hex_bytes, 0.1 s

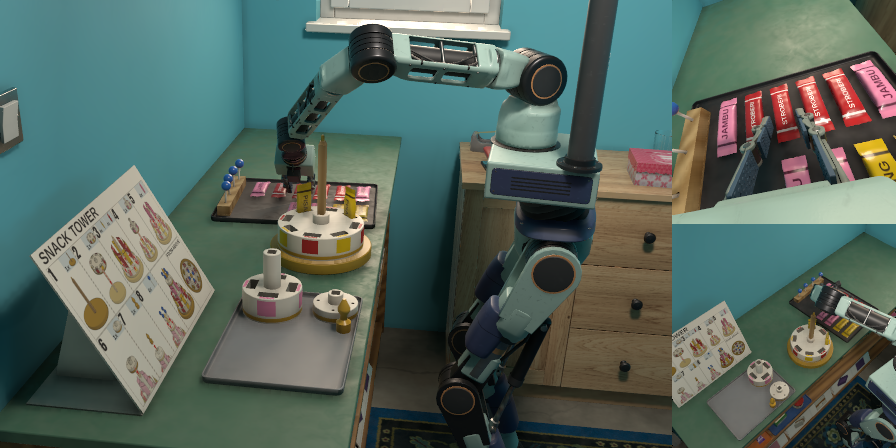R -80 720 1977, 5 71 70, 100 0 -7, 42. Base. Camera 1518, 1 39 92, 100 -2 0

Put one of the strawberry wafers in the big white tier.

7EE7F9807800800800B19800800800
